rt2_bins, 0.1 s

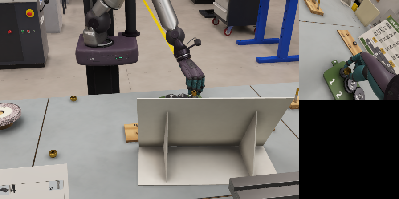R 399 387 60, 0 0 -100, 85 52 0, 1, tips 2 35 125, 27 57 126, 7 45 69, -10 41 63, -22 41 56. Base. Camera 1657 86 699, -88 8 -47, 9 100 0

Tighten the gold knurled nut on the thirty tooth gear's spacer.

0 128 128 128 128 128 128 255 128 128 127 127 128 127 128 128 128 128 128 128 128 128 128 128 128 128
